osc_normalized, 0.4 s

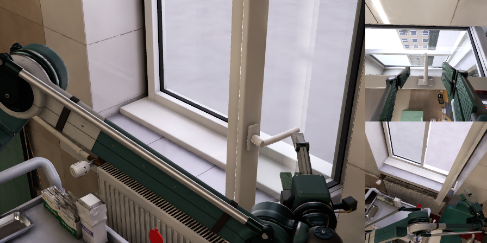R 680 -664 1454, 71 70 0, 0 0 -100, 99. Camera -235 -1253 2148, 60 64 -49, 72 -69 -1

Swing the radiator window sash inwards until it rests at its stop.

done
